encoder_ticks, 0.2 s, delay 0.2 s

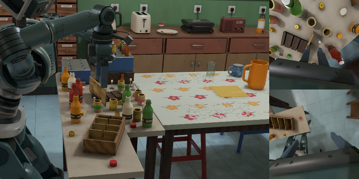R joints 10 118 16 115 -53 100 -151, 306 -371 428, 0 0 -100, 0 -100 0, 110. L joints 110 76 -120 110 -90 79 -31, 394 388 170, -1 1 -100, -89 -46 1, 26. Torso joints 405. Base. Camera 157 -1558 838, 20 91 -35, 98 -20 5
2165,3390,2226,3351,1442,3188,334,110,3294,2918,679,3298,1030,2942,1701,26,405,0,0,2048

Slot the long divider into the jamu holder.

2165,3390,2226,3351,1442,3188,333,110,3269,2978,693,3174,1030,2945,1399,26,405,0,0,2048
